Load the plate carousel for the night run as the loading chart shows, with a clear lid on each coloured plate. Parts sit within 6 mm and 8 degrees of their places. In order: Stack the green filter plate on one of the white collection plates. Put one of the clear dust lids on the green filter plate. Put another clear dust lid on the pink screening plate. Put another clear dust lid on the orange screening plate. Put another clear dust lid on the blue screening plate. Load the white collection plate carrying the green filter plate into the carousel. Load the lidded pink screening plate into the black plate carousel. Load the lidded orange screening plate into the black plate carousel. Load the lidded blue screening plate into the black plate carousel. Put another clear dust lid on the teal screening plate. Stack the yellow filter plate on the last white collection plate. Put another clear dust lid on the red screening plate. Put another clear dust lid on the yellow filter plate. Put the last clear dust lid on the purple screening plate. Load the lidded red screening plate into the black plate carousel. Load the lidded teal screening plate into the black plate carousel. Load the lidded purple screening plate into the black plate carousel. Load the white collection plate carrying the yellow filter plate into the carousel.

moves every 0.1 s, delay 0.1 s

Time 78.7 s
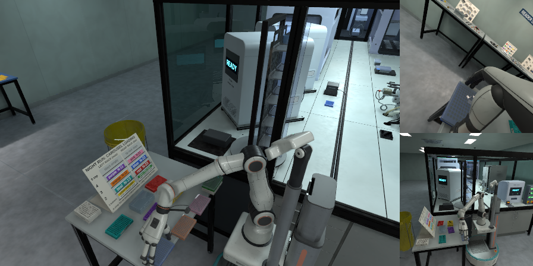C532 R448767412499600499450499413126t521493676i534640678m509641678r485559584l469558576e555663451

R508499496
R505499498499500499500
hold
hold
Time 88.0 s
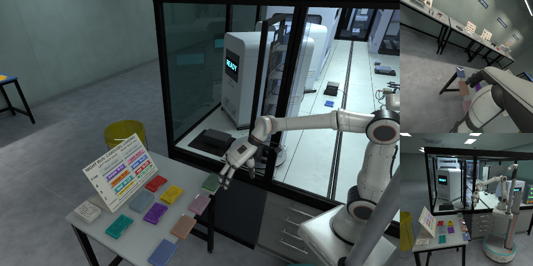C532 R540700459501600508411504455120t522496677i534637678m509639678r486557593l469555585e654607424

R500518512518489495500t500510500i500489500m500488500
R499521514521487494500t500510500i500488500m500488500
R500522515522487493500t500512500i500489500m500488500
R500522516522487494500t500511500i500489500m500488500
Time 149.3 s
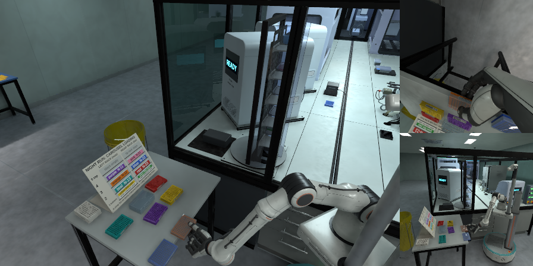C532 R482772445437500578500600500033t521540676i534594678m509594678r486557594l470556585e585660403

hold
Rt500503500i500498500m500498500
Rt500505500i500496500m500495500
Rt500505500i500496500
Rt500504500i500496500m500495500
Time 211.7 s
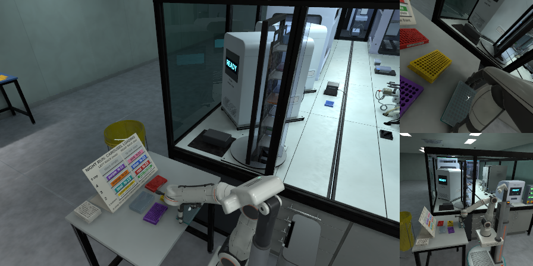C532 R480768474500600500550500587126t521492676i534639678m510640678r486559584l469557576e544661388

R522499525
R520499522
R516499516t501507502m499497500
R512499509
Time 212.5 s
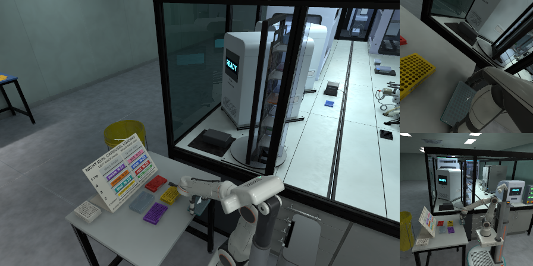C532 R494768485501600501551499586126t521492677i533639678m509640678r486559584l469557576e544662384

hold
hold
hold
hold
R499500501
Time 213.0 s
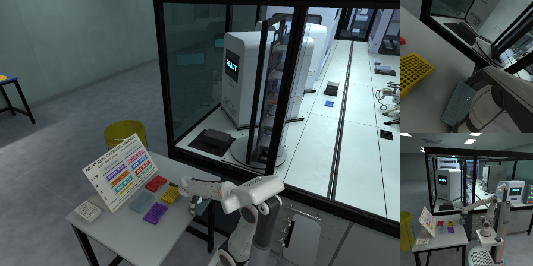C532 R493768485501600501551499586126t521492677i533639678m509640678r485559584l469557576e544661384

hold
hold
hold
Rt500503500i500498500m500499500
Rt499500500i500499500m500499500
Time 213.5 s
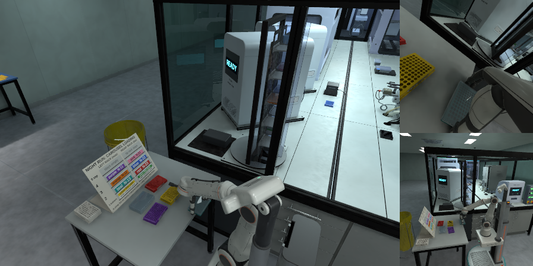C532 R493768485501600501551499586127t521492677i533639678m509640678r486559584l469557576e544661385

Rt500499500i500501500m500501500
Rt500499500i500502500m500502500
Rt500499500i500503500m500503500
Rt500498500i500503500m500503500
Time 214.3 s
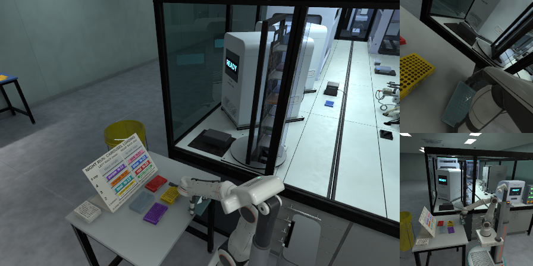C532 R493768485501600501551499586136t521486676i534646677m509646678r486558587l469557579e544661385

Rr500500503l501500502
Rr500500503l501500502
Rr500500503
R500499500r500500503l501499502
R500493500r500500503
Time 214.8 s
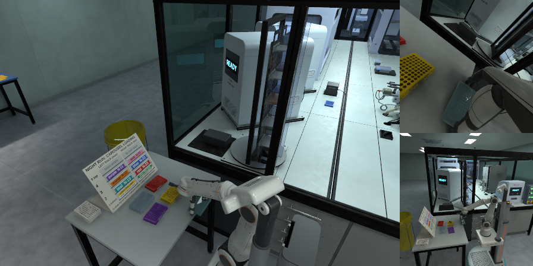C532 R493768485501600501551499586136t522487676i534646678m509646678r486558592l469557583e544661385

R500484500r500499502
R491478504t500501500i500499500m500499500l501499501
R475476512
R459481520499501498500
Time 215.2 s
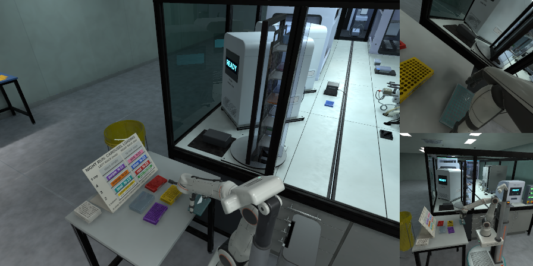C532 R488759488501600501551499586136t522488676i534645678m509645678r486557594l470555585e543661386

R449492525
R444500527499500499500
R446501526499500499500
R451501524499501499500
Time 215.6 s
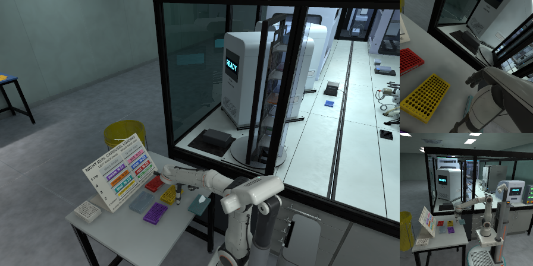C532 R468757497504600500552498585136t522488676i534645678m509645678r486557594l470555585e524661404

R458501520
R466503516
R473504513500500501500
R481504509
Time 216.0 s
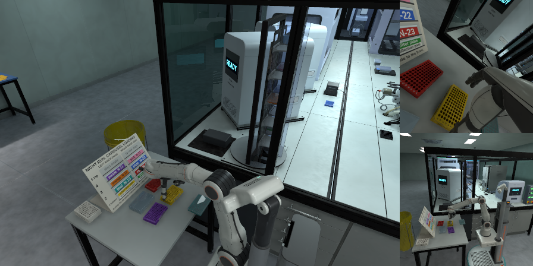C532 R451758505506600498553499585136t522488676i534645678m509645678r486557594l470555585e510665414

R489504505
R495503502
hold
hold
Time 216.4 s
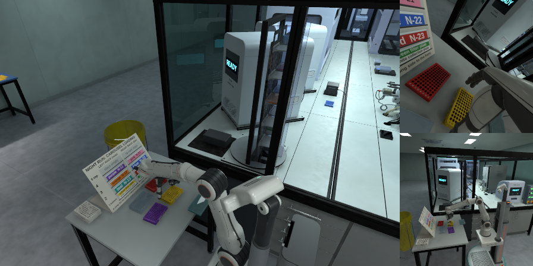C532 R446760507505600498553499585136t522488676i534645678m509645678r486557594l470555585e507666416

R501499500
hold
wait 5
R502499499
hold
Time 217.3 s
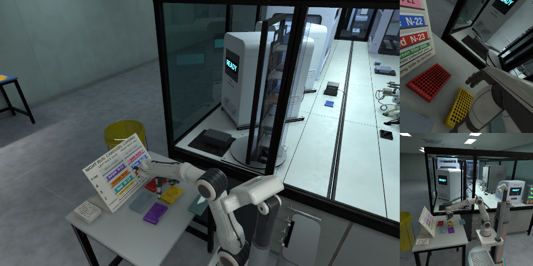C532 R446760507505600498553499585136t522488676i534645678m509645678r486557594l470555585e507666416

hold
hold
R500506500
R499514500
R500516500500499499500
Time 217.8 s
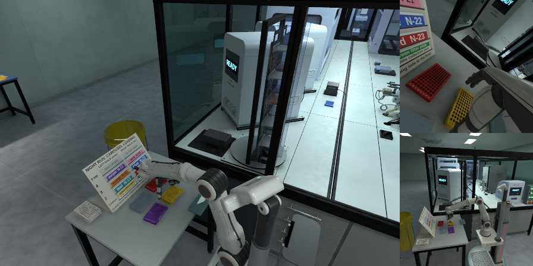C532 R446762507505600498553499585136t522488676i534645678m509645678r486557594l470555585e507666417

R501514500
R501510500
R500507500
hold
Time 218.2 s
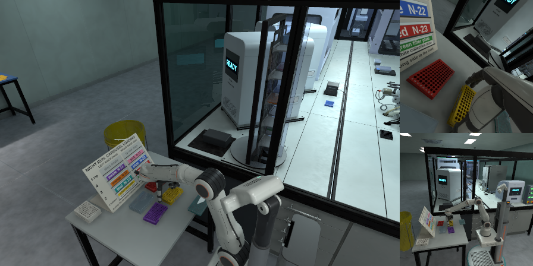C532 R446768507506600498552499585136t522488676i534645678m509645678r486557594l470555585e505667418

R501500499
hold
Rt500507500i500493500m500494500
Ri500488500m500488500
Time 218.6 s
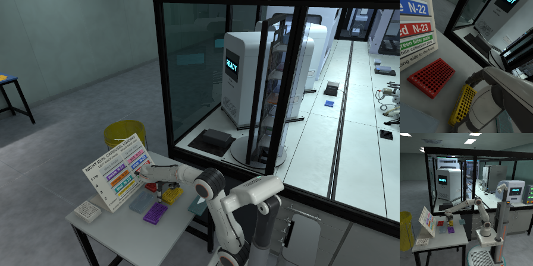C532 R446768507506600498552499585135t522488676i534645678m509645678r486557594l470555585e505667418

Rt500507500i500494500m500494500
Rt500502500m500494500
Rt500508502i500498501m500499501l500500499
Rt500512502i500493501m500496500r500501496l500501497
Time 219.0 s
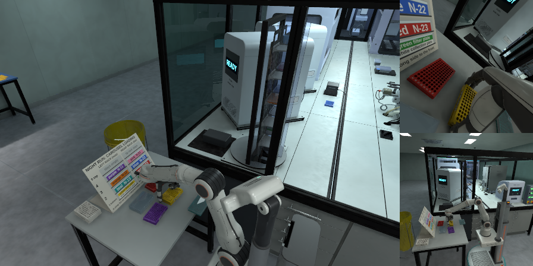C532 R446768507506600498552499585122t522494676i534637678m509637678r486557594l470555585e505667418

Rt500516502i500492501m500494500r500500496l501500496
Rm500493500r500500496l501501496
Rr500500496l501501496
Rr500500496
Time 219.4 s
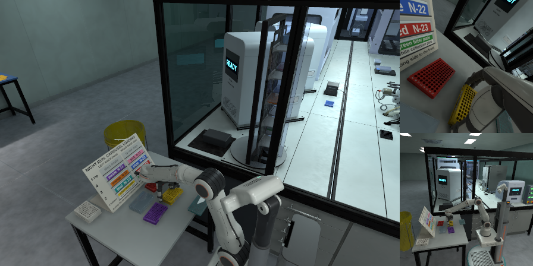C532 R446768507506600498552499585119t522496677i534636678m509637678r486557589l470556580e505667418

Rr500501496l501501497
Rr500501496l500501497
hold
R500493499r500501496l500501497
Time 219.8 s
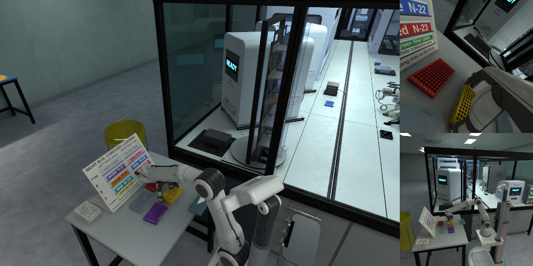C532 R446768507506600498552499585119t522496677i534636678m509637678r486558584l470558576e505667418

R497483497500499500500
R488475489500493501500
R475473478500486500500i499492501r499502498l500501498
R464480468500481500500
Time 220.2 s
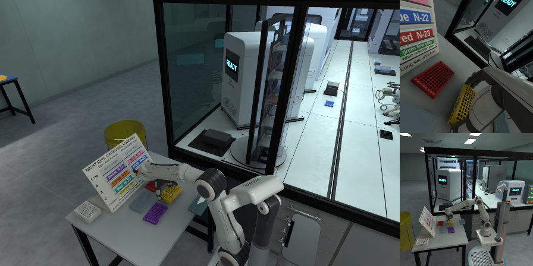C532 R442761504505600499546499589119t522496677i534636678m509637678r486559581l469559573e508665414

R456490462500476500500
R454498460500474500500
R452500459499474501500
R452500459499474501500
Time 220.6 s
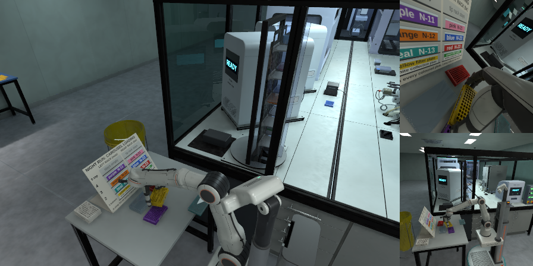C532 R422757487507600502511498599119t522496677i534636678m509637678r486560580l469559572e508664408

R452500459499473501500
R452500458499473501500
R453500459498474502500
R452499461498474502500
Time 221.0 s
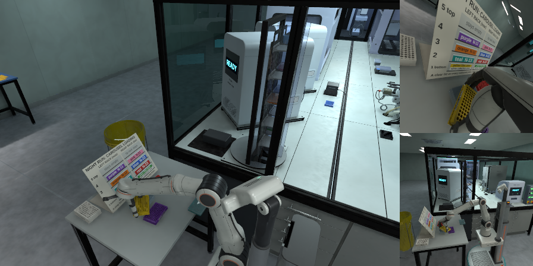C532 R398757466506600504467499594119t522496677i533636678m509637678r486560580l469559572e505665405

R451499463499474502500
R452499466499474502500
R454500472499476502500
R458499483498478502500
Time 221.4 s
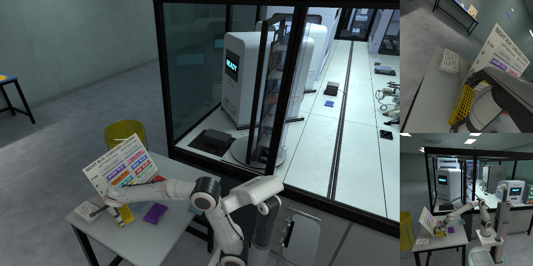C532 R380757453505600506437499577119t522496677i533636678m509637678r486560580l469559572e498667404

R462499494498480502500
R470499505499484503500
R477499512499489503500
R484499515499493502500
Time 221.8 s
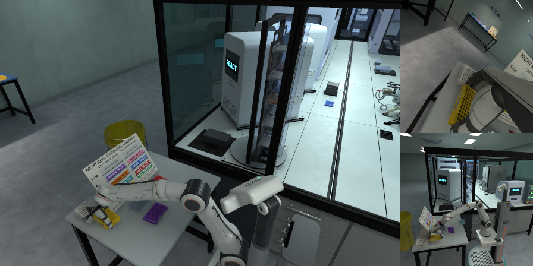C532 R364757450504600506418500557119t522496677i533636678m509637678r486560580l469559572e489672408

R491499512499495502500
R497499508
hold
R501500502500500501500
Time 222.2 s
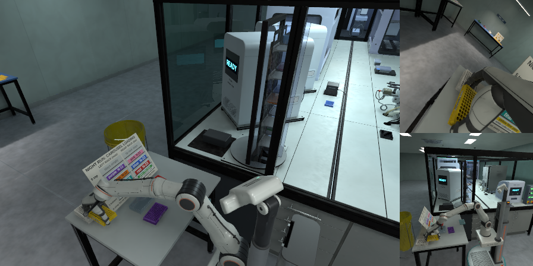C532 R360757454502600505415499552119t522496677i533636678m509637678r486560580l469559572e487673410

R501500501
hold
hold
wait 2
R492498505500500501500
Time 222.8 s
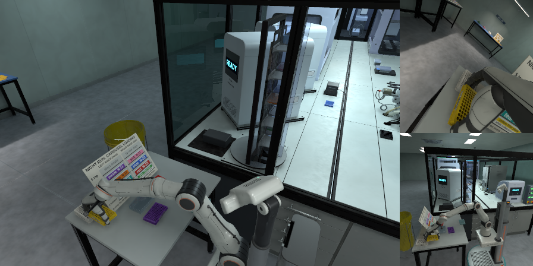C532 R360757455501600505415498552119t522496677i533636678m509637678r486560580l469559572e487673410

R482498509499500502500
R474499514499500502500
R469498517499501503500
R468498517499501504500
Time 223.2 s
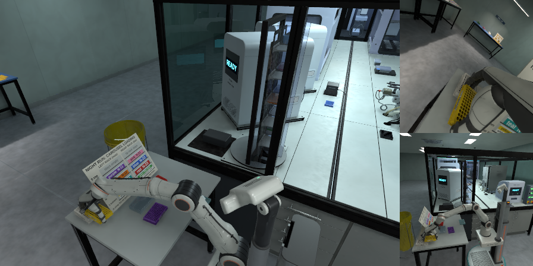C532 R350757459500600504415498552119t522496677i533636678m509637678r486560580l469559572e478681414

R470498515499500504500
R476497512499500503500
R482497510500500503500
R488498507
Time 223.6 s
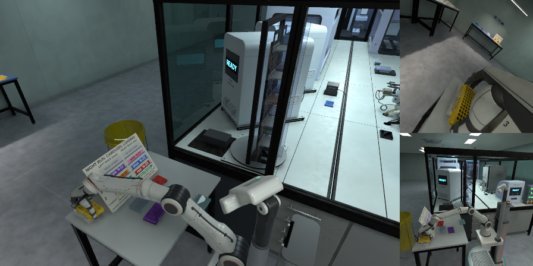C532 R338757465497600502415496552119t522496677i533636678m509637678r486560580l469559572e469691418

R493499505500501502500
R497500502
R500502501
R500501500
